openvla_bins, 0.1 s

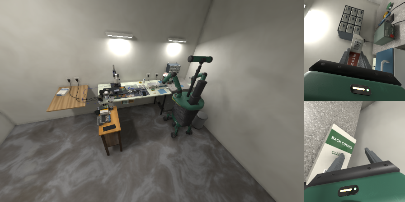R 965 -440 2433, 27 25 93, 47 -88 10, 77. L 286 -511 2137, 22 -58 79, -11 79 61, 33. Base. Camera 1105, 12 -78 -61

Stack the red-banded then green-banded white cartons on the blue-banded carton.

131 132 125 127 131 130 185 128 128 128 128 128 128 53 128 128 128
